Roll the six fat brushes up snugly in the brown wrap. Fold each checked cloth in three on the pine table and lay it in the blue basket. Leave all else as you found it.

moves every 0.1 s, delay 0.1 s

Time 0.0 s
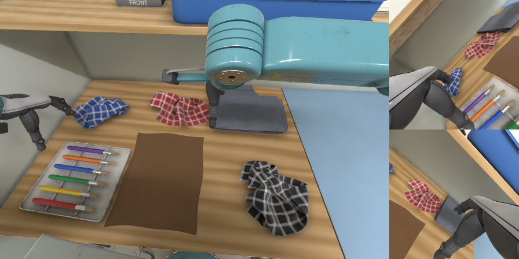C552 R518578330500600500519500598096t515488623i521606624m504606625e586532293 L414593325500600500481500402096t515512623i521394624m504394625e386587247 E511552

hold
E497490
E490465
E481432
E473404
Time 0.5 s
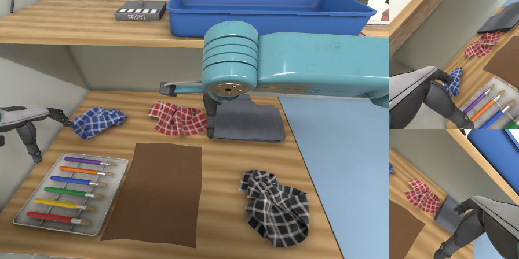C541 R513581329500600500513500599096t515488623i521606624m504606625e583536295 L409596318500600500487500401096t515512623i521394624m504394625e386590239 E508541

E469391
E470395
E476418
hold
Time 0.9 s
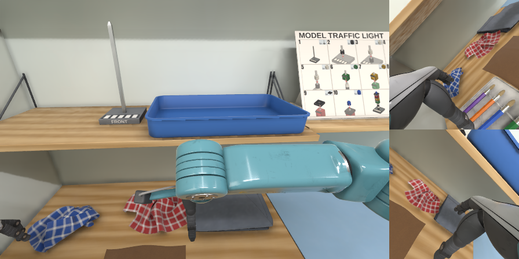C517 R501589328500600500501500600096t515488623i521606624m504606625e574544303 L399605304500600500499500400096t515512623i521394624m504394625e386598223 E501517

hold
hold
hold
hold
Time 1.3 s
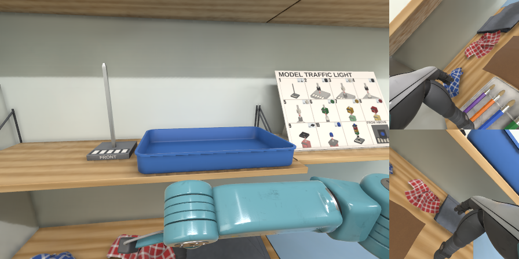C514 R499590328500600500499500600096t515488623i521606624m504606625e573545304 L398606302500600500501500400096t515512623i521394624m504394625e386599221 E500514

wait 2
E496501
E479505
E451513
E417522
E388531
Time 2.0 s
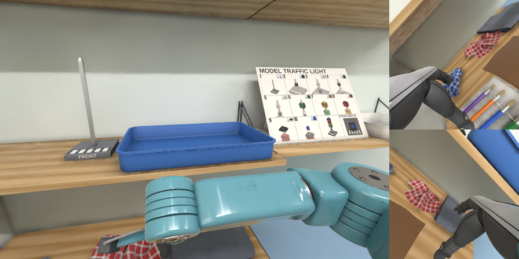C518 R476589323500600500476500597096t515488623i521606624m504606625e554543318 L384604275500600500524500403096t515512623i521394624m504394625e391598193 E486518

E367536
E359539
E364537
E381532
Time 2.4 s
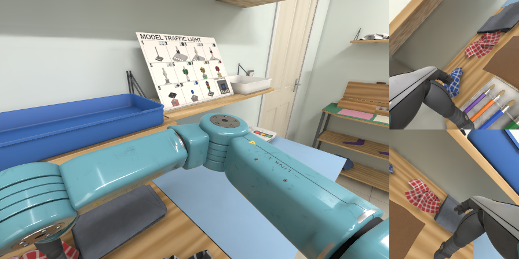C526 R433586296500600500430500571096t515488623i521606624m504606625e503541330 L378601207500600500570500429096t515512623i521394624m504394625e426595140 E456526

E410525
E445515
hold
hold
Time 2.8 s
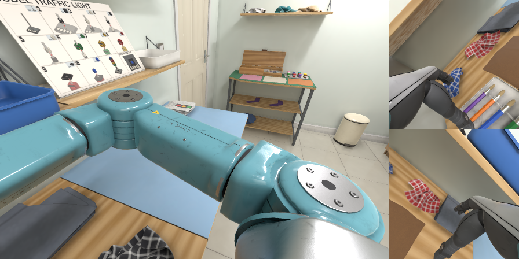C531 R416584271500600500411500546096t515488623i521606624m504606625e472539325 L392600169500600500589500454096t515512623i521394624m504394625e458593121 E438531

hold
hold
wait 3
E510500
E530501
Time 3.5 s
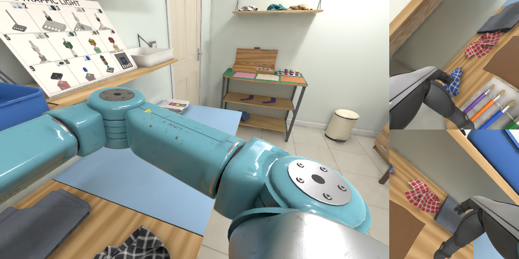C531 R416584271500600500411500546096t515488623i521606624m504606625e472539325 L392600169500600500589500454096t515512623i521394624m504394625e458593120 E438531

E557502
E584502
E610503
E632503
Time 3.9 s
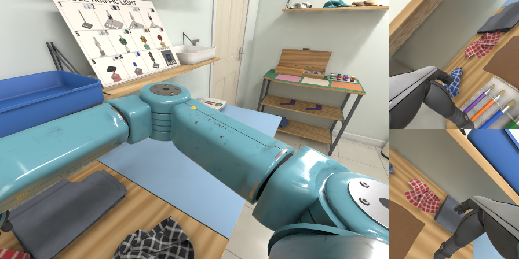C532 R434584297500600500430500572096t515488623i521606624m504606625e503539331 L378600209500600500570500428096t515512623i521394624m504394625e425593141 E456532

E650504
E662504
E668504
E667504
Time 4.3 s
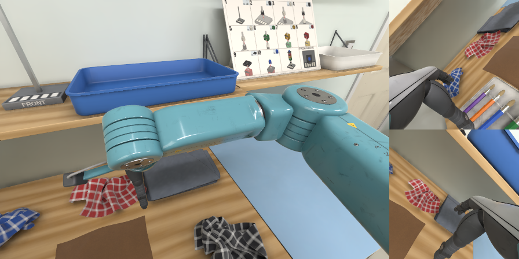C533 R502584328500600500502500600096t515488623i521606624m504606625e575538303 L400599305500600500498500400096t515512623i521394624m504394625e386593224 E501533

E660504
E648504
E630504
E608503
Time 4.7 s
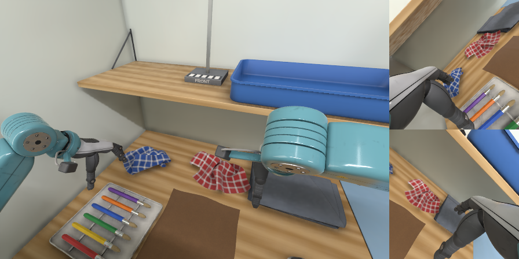C534 R556583314500600500556500583096t515488623i521606624m504606625e603538253 L458599351500600500444500417096t515512623i521394624m504394625e402592291 E535534

E581502
E552501
hold
hold
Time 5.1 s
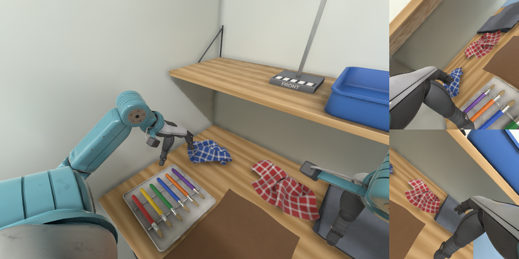C534 R578583296500600500578500563096t515488623i521606624m504606625e605538224 L495599360500600500422500437096t515512623i521394624m504394625e424592319 E551534

hold
hold
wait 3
E490504
E465513
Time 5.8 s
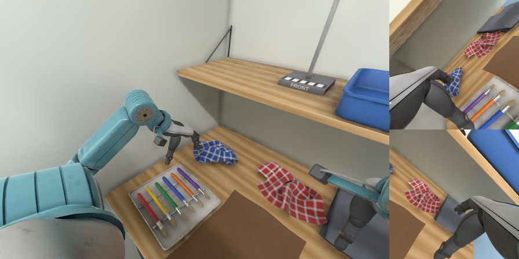C535 R578583296500600500578500563096t515488623i521606624m504606625e605538224 L495599360500600500422500437096t515512623i521394624m504394625e423592319 E551535

E432525
E401537
E381545
E377546
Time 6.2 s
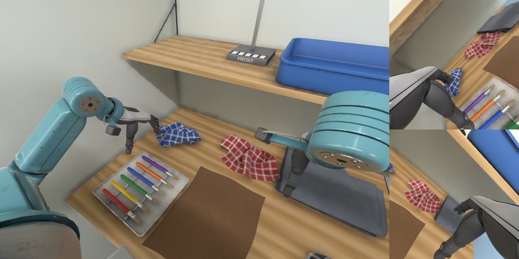C544 R543580322500600500543500590096t515488623i521606624m504606625e599535268 L441596344500600500457500410096t515512623i521394624m504394625e394589276 E526544

E391541
E420530
hold
hold
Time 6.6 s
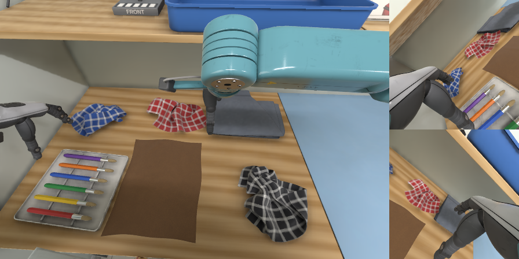C551 R512578331500600500512500599096t515488623i521606624m504606625e582533298 L408594319500600500488500401096t515512623i521394624m504394625e386587240 E507551

hold
hold
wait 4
B499500502
B497499504
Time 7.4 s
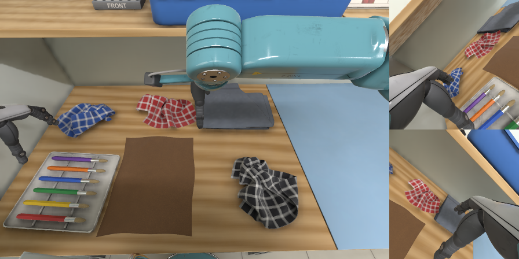C552 R510578331500600500510500599096t515488623i521606624m504606625e581532299 L406593316500600500490500401096t515512623i521394624m504394625e385587237 E506552

B495499507
B493499509
B492499510
B491499511
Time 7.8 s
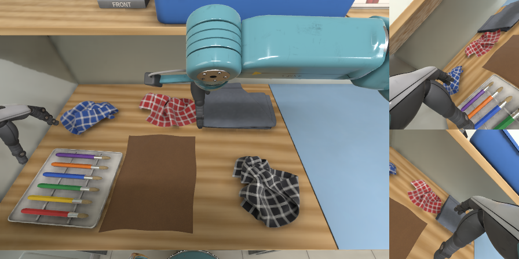C552 R510578331500600500510500599096t515488623i521606624m504606625e581533299 L407593317500600500490500401096t515512623i521394624m504394625e386587237 E506552

B491498512
B491498513
B490498513
B491499512
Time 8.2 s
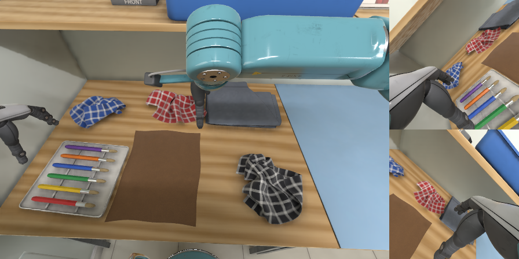C552 R510578331500600500510500599096t515488623i521606624m504606625e581532299 L406593316500600500490500401096t515512623i521394624m504394625e385587237 E506552

B492499511
B493499509
B495499507
B496499505
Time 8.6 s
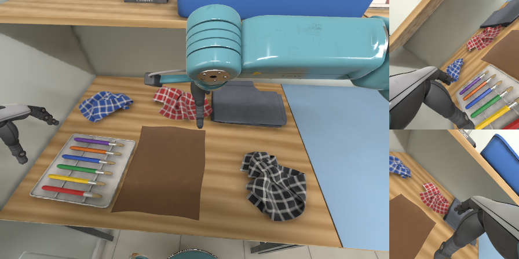C551 R510578331500600500510500599096t515488623i521606624m504606625e580533299 L407593317500600500490500401096t515512623i521394624m504394625e385587236 E506552

hold
hold
hold
hold
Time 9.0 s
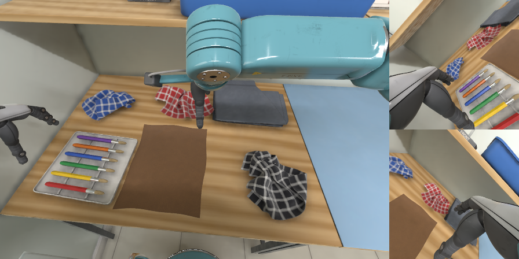C552 R510578331500600500510500599096t515488623i521606624m504606625e581533299 L407593317500600500490500401096t515512623i521394624m504394625e385587237 E506552

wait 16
E501500
E514499
E539497
E570495
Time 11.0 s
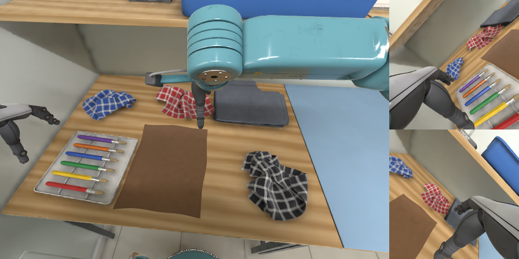C551 R516578330500600500516500599096t515488623i521606624m504606625e584533295 L412593322500600500484500401096t515512623i521394624m504394625e386587244 E509551

E601493
E626491
E644490
E652489
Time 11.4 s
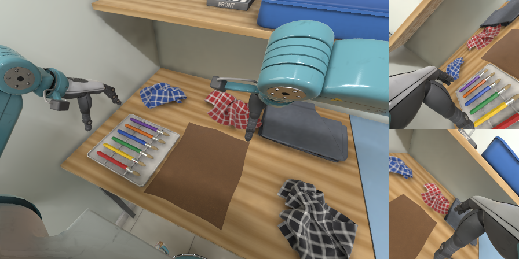C550 R555578317500600500555500583096t515488623i521606624m504606625e603533257 L456594352500600500445500417096t515512623i521394624m504394625e401587292 E533550

E651489
E640490
E619491
E591493
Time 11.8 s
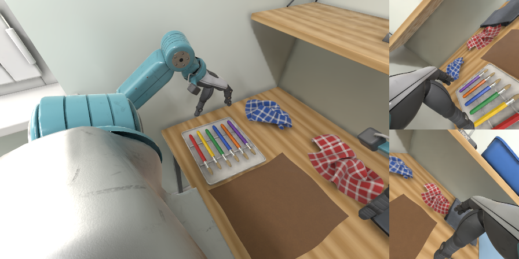C547 R598579264500600500596500527096t515488623i521606624m504606625e594534187 L547595355500600500404500473096t515512623i521394624m504394625e465588345 E574547

E557496
hold
hold
hold
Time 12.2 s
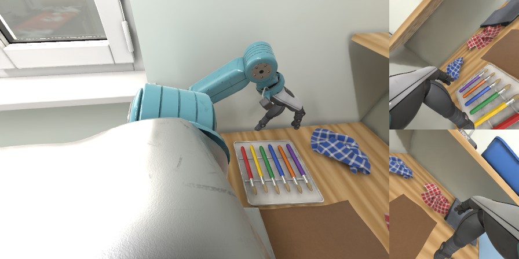C546 R602580245500600500600500508096t515488623i521606624m504606625e584534170 L569595344500600500400500492096t515512623i521394624m504394625e487588351 E586546

hold
hold
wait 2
B500494500
B500480500
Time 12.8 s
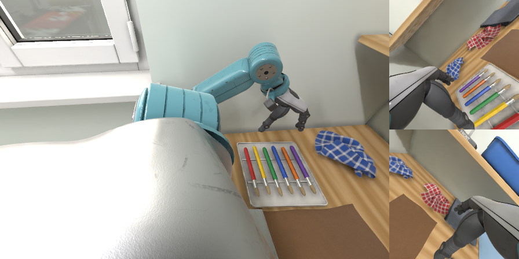C546 R602579245500600500600500507096t515488623i521606624m504606625e583534169 L570595344500600499400500493096t515512623i521394624m504394625e488588350 E586546

B500466500
B500461500
B501467500
B501482500
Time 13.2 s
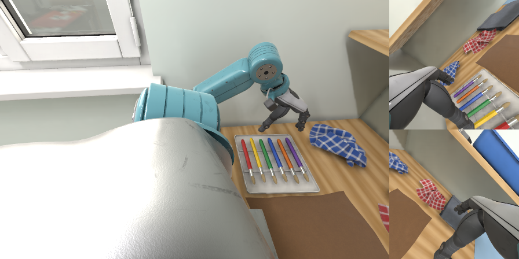C546 R602580245500600500600500507096t515488623i521606624m504606625e584534169 L570595344500600500400500493096t515512623i521394624m504394625e488588350 E586546

B497496507
B489502522
B482502540
B477500552
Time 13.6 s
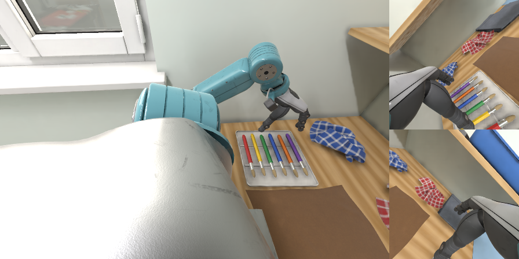C546 R602580245500600500600500508096t515488623i521606624m504606625e583534170 L570595344500600500400500493096t515512623i521394624m504394625e488588351 E586546

B475499555
B477499550
B482500538
B491500521
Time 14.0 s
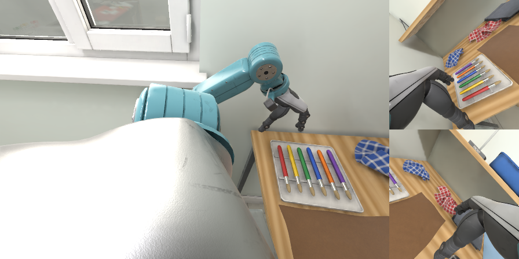C546 R602579245500600500600500507096t515488623i521606624m504606625e584534170 L570595344500600499400500493096t515512623i521394624m504394625e488589351 E586546

hold
hold
hold
hold
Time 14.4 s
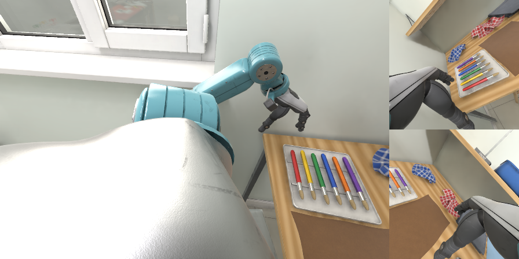C546 R602580245500600500600500507096t515488623i521606624m504606625e583534170 L570595344500600500400500493096t515512623i521394624m504394625e488588351 E586546

hold
hold
E498500
E484500
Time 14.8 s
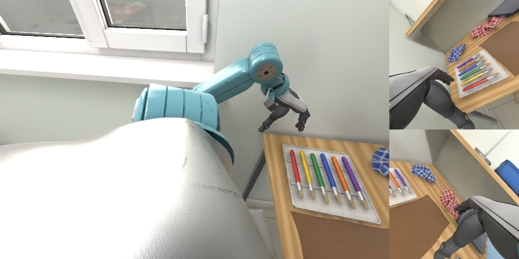C546 R602580245500600500600500508096t515488623i521606624m504606625e584534170 L570595344500600500400500492096t515512623i521394624m504394625e488588351 E586546

E458501
E426503
E395504
E371505
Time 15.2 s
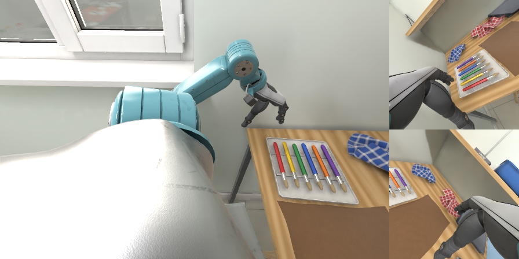C546 R597579265500600500596500528096t515488623i521606624m504606625e595534187 L545595355500600500404500472096t515512623i521394624m504394625e464588345 E574546

E355505
E349506
E354506
E368505
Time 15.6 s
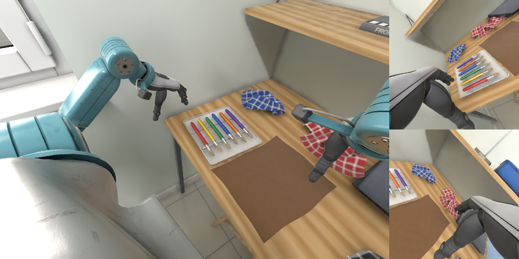C548 R560579313500600500561500579096t515488623i521606624m504606625e604534249 L465595355500600500439500421096t515512623i521394624m504394625e405588299 E538548

E391504
E421503
E455502
hold
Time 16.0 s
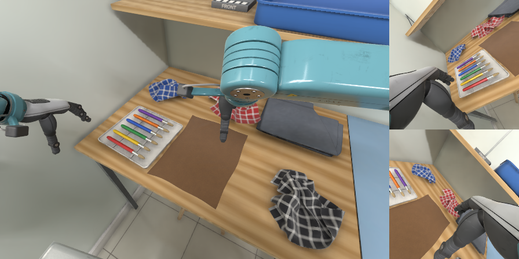C549 R517579330500600500517500598096t515488623i521606624m504606625e585533293 L413594323500600500483500402096t515512623i521394624m504394625e386588245 E510549

hold
hold
hold
hold
hold
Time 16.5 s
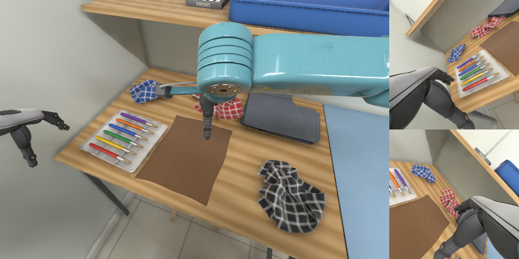C549 R515579330500600500515500599096t515488623i521606624m504606625e584533295 L411594321500600500485500401096t515512623i521394624m504394625e386588242 E509549

hold
R500501499499500501500
R499503496497500502500
R497506493494501505500e504502499
R496509489491502507500e505503499
R495511485488502510500e508505498
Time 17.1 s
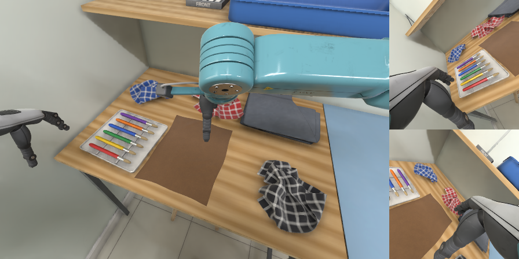C549 R514581328495600494516507598096t515488623i521606624m504606625e585535295 L411594321500600500485500401096t515512623i521394624m504394625e386588242 E509549

R492512481485503513500e509508498
R490511477482505515500e511510497
R488510473479506517500e513511496
R486506470476508520500e514512495
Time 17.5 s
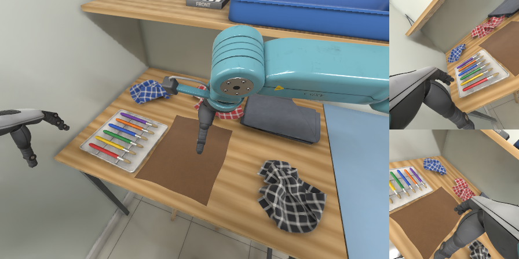C549 R509585318475593472517533593096t515488623i521606624m504606625e590538294 L411594321500600500485500401096t515512623i521394624m504394625e386588242 E509549

R483501468473510522500e517514494
R480493468470513524500e515514494
R478484469467516527500e517515492
R476473472464520529500e518516491
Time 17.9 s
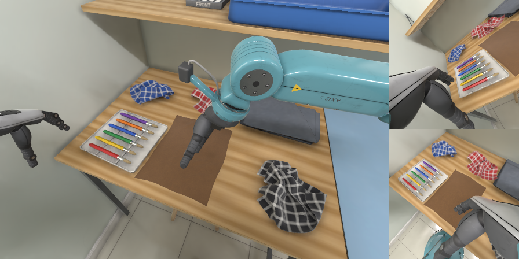C549 R499582302436554445511577563096t515488623i521606624m504606625e597544291 L411594321500600500485500401096t515512623i521394624m504394625e386588242 E509549

R475462479459524530500e518517490
R476452490454527532500e516518489
R481445504450530532500e516518488
R489444518446532530500e515518488
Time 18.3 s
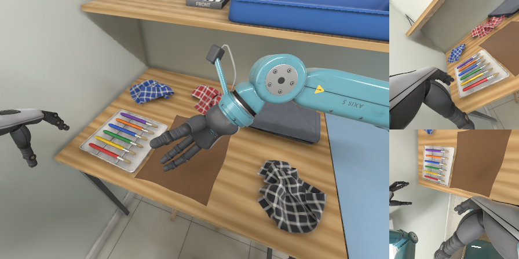C549 R488563297409493458487599511096t515488623i521606624m504606625e603551286 L411594321500600500485500401096t515512623i521394624m504394625e386588242 E509549

R498449531444531528500e513517489
R507458541442530527500e512516488
R517469549440529526500e511516488
R525484552439528526500
